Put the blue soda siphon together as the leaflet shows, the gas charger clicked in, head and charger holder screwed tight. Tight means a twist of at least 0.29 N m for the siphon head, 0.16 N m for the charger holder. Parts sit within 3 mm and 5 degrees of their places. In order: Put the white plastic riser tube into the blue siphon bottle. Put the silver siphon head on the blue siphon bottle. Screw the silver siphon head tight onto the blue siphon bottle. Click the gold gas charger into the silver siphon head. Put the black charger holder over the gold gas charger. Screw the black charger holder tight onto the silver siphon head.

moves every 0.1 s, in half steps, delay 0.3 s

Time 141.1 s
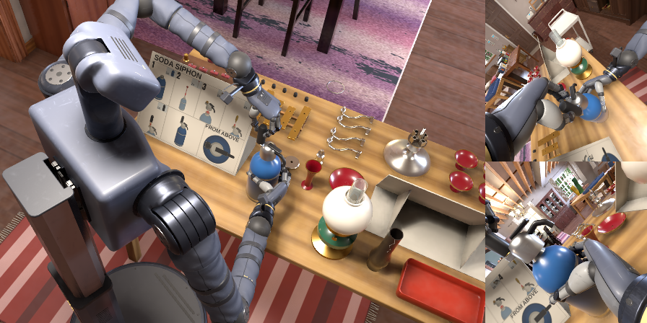C554 R543811472467513593594499533093t516489623i521597625m504597626r488596622l473593608e514786347 L535770479500600501419499559018t516469624i524437625m505436625r490458556l478458551e447703527

L502504504500594500500t499478492i498510497m500513495
L503504502500600500500t500474490i498511496m500515493
L502504504500604500500t501471488i498512496m500516493e584502438
L502504501500598500500t501470487i498513495m500517492
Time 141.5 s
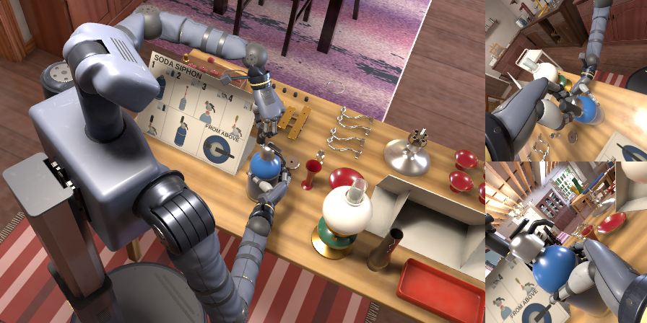C554 R543811472467513593594499533093t516489623i521597625m504597626r488596622l473593608e514786347 L535770480500600500464500593018t515470624i524437625m506436625r490457556l478458551e454719523

L502502501500562500500
L502502501502522501500
hold
hold
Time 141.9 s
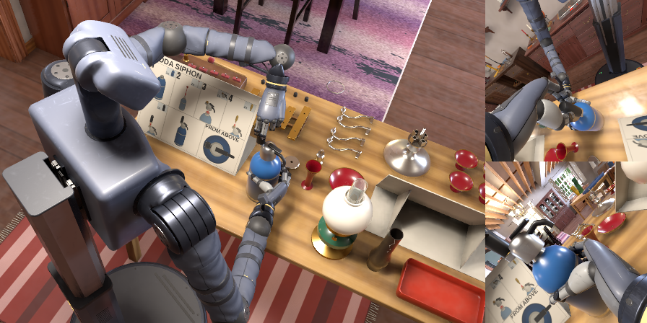C554 R544811472467513594594499533093t516489623i521597625m504597626r488596622l473592608e514785347 L535770479500600498529501596018t514470624i524438625m507436625r490457556l478458551e469720511

L502502501502524501500
L502502501502546501500
L502502501500554500500e540482458
L502502501500554500500
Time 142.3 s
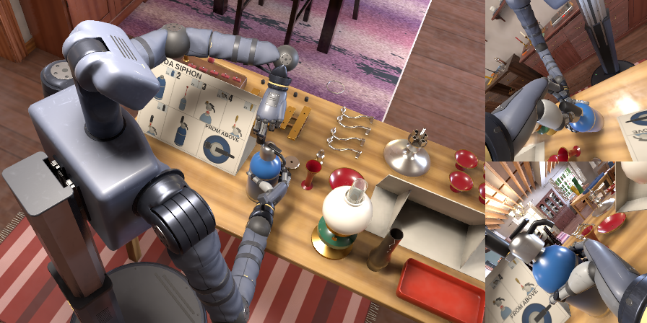C554 R543811472467513594594499533093t516489623i521597625m504597626r488596622l473592608e514785347 L535770480499600500541501591018t515470624i524438625m507436625r490457556l478458551e471720509

L501502503500548500500
L501502503502538501500
L498502503502520501500
hold
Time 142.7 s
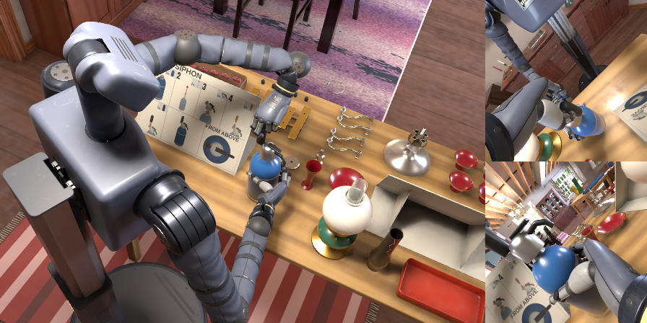C554 R543811472467513594594499533093t516489623i521597625m504597626r488596622l473592608e514786347 L536770480500600499568501573018t518470624i524437625m507437625r490457556l478458551e479718501

L497502505500502500500t495469487m499514494
hold
L500502504500502500500
L501504503500512500500
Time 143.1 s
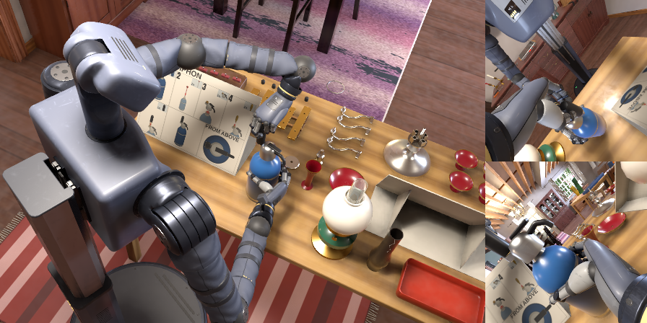C554 R543811472467513594594499533093t516489623i521597625m504597626r488596622l473592608e513786347 L536770480499600500574501567018t519470624i524437625m506437625r490457556l478458551e480718499

L499504502502520501500t494470486
L498502503502520501500
L501502503500514500500
L500502504500508500500
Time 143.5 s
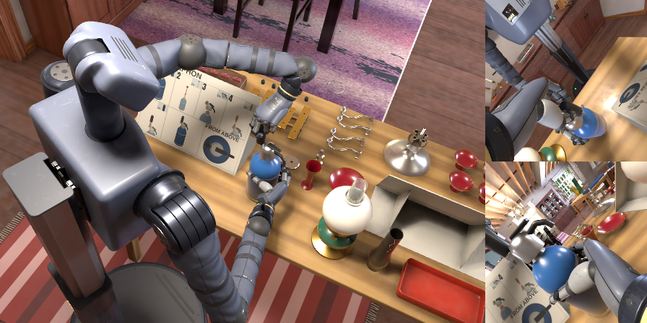C554 R543811472467513594594499533093t516489623i521597625m504597626r488596622l473592608e513786347 L535770480499600500579501561017t518470624i524437625m505438625r490457556l478458551e482717497

L498502503t492470487
hold
hold
L501502503500518500500
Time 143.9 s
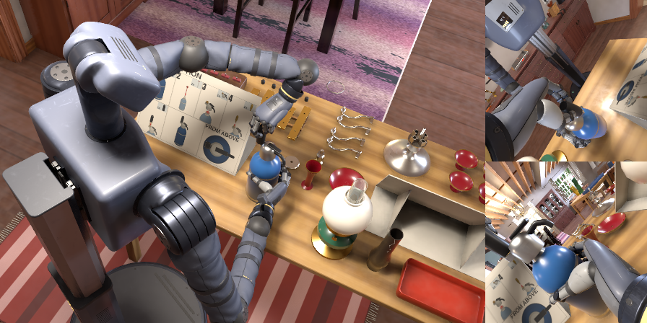C554 R543811472467513594594499533093t516489623i521597625m504597626r488596622l473592608e513786347 L535770480499600500583501556017t518469624i524437625m505438625r490457556l478458551e482717496

L498502503500532500500e508480486
L499504502501534498500t491470487e512470486
L501504503500530500500
L500502504500524500500
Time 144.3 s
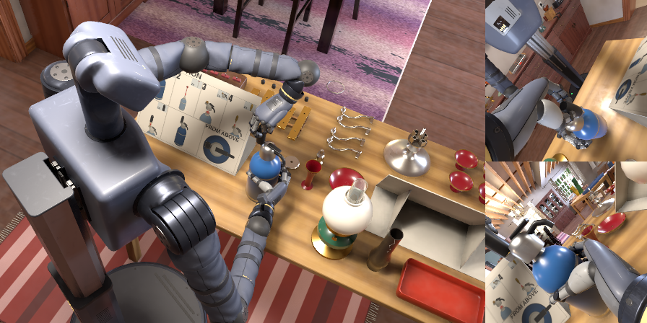C554 R543811472467513594594499533093t516489623i521597625m504597626r488596622l473592608e513786347 L535770480500600500590500544017t518470624i524437625m505438625r490457556l478458551e484716494

L500502504502518501500e501484494
hold
Lt490470486
L499504506500504500500
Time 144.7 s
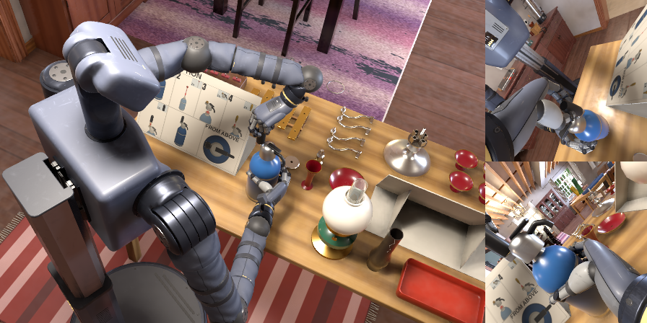C554 R543811472468513594594499533093t516489623i521597625m504597626r488596622l473592608e513786347 L536770479500600500595501531017t518470624i524436625m505439625r490457556l478458551e485713491

hold
hold
L501504503500500500500
hold
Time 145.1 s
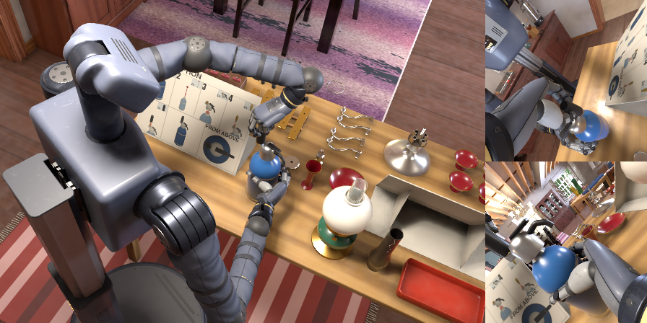C554 R543811472468513594595499533093t516489623i521597625m504597626r488596622l473592608e512787347 L535770480499600500595501530017t518470624i524436625m505439625r490457556l478458551e485713491

hold
hold
R501508498t496525504i499484502m499492500l501499500 Lt491474489i499512496m501511495
R501504498t498510502i500493501m500497500r500498500l500499500 L498502503t495489497i500505499m501504498
Rt500499500i500501500m500501500r500501500l500501500 L498502503501504498500t500501500i500499500m500499500
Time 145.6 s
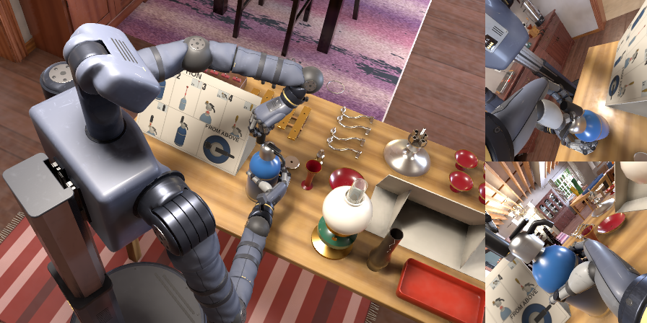C554 R543811472468513594595499533093t516489623i521597625m504597626r488596622l473592608e512787347 L536770479499600499595501531017t517470624i524436625m505439625r490457556l478458551e485713491

Rt501498499i500502500m500502500r500502500l500499500 Lt500502500i499498500m500498500
Rt501496498i500503500m500504500r500504500l500502499 L498498503t499503500i499497500m500497500
R501502494t500496497i500503500m500504500r500505500l500504498e503498495 L500492504t499503500i500496500m500496500e501482498
R506500482t500492495i500514494m500515495r500516496l499514493e513488477 L501468503t498510500i500490500m500488500r500501504l500501503e502460497
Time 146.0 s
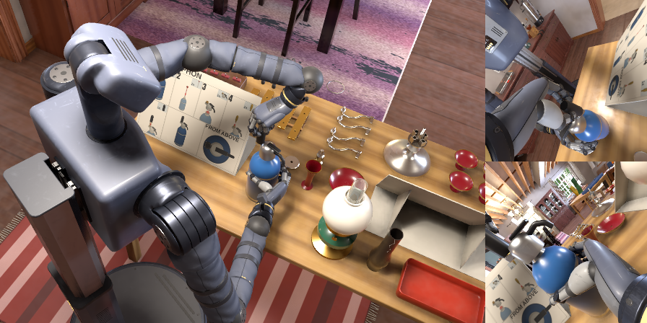C554 R543811472467514594594500533096t515486622i521599625m504599625r488597622l473593608e512787347 L535770480500600500596500529021t519472624i524435625m505437625r490457556l478458551e485713492

R511498465t501486492i500518491m500517493r500515494l499522487 L496444502500498500500t498517500i500482500m501481500e499442502
R518494441t499490494i500514492m500515492 L478436510500490500500i500486500m501481500r500502507l501502506e477442533
R523492423t499497498i500508495r500509495 L456444523500482500500t498510500m501490500l500501503e458448561
R525490420m500503498l499504497 L438460536499476502500r500499503
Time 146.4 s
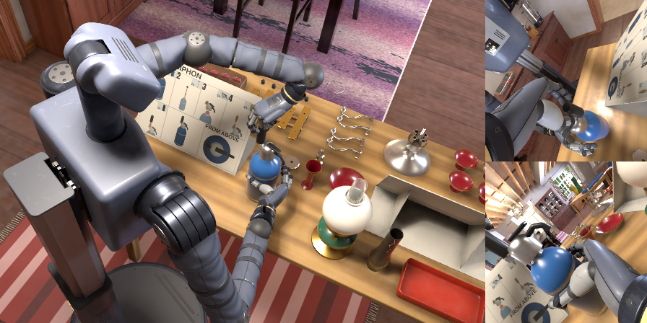C554 R546810466467514593594500533096t517475616i521614619m504615620r488613618l472610598e515784342 L535761480500600500595500530049t516485624i523421625m505422625r490458559l478459553e485706492

R523492428t500501501 L429478542499470502500r500500502l500500502
R518494448t500501500 L427490543497470501500r500500502
R511498469 L433494540498472499500r500501503e423484569
R504500486 L452496528500478500500r500500501l501500502e445484544
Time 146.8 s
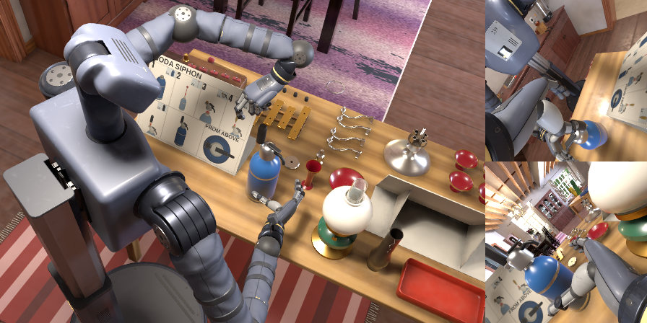C554 R551808449467514593594500533096t515475616i521619616m504619617r488620614l472616593e522775328 L521753487500600500588500548060t515491624i523416625m506415625r490459564l478461557e472698508

Rt500499500 L469498517499486502500r500501501e465488524
R503504499 L486500508
hold
hold
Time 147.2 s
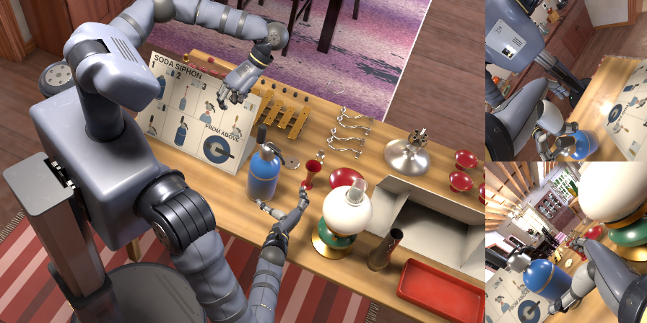C554 R552807446467514593594500533096t515475616i521619616m504619617r488620614l471616593e524772325 L511751492500600500580500560060t515491624i523416625m506415625r490460566l479461559e459695518

hold
hold
hold
hold
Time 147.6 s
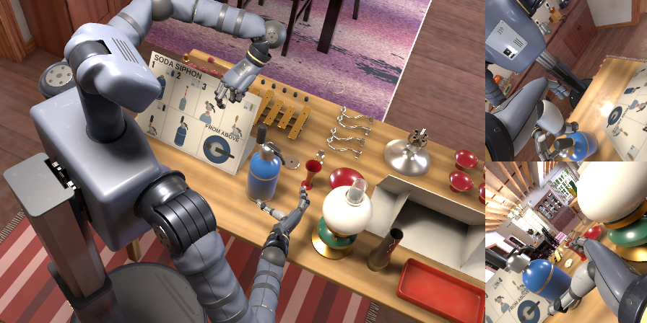C554 R553807446467514593594500533096t515475616i521619616m504619617r488620614l471616593e524772325 L512751492500600500580500560060t515491624i523416625m506415625r490460566l479461559e459695518

L497502501
hold
hold
hold
hold
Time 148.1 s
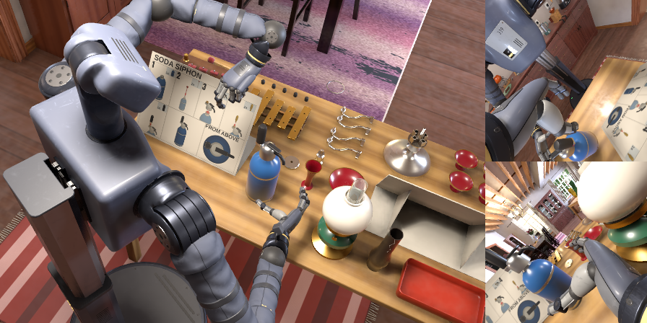C554 R553807446467514593594500533096t515475616i521619616m504619617r488620614l471616593e524772325 L511751492500600500580500560060t515491624i523416625m506415625r490460566l479461559e459695519

hold
hold
hold
hold
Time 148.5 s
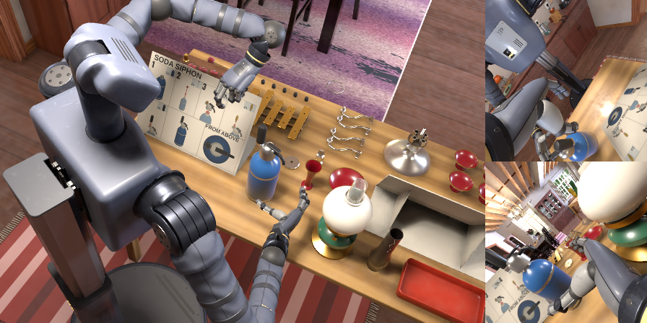C554 R552807446467514593594500533096t515475616i521619616m504619617r488620614l471616593e524772325 L511751492500600500580500560060t515491624i523416625m506415625r490460566l479461559e459695519

hold
hold
hold
hold
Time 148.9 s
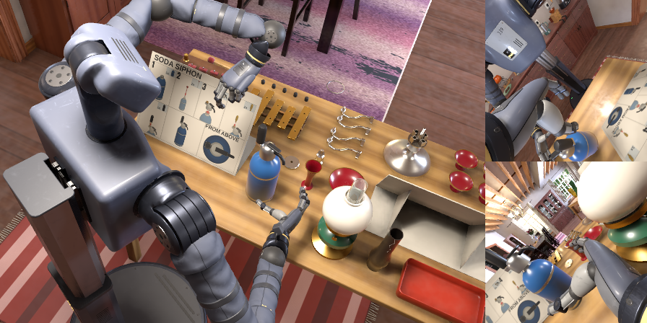C554 R552807446467514593594500533096t515475616i521619616m504619617r488620614l471616593e524772325 L511751492500600500580500560060t515491624i523416625m506415625r490460566l479461559e459695519

done
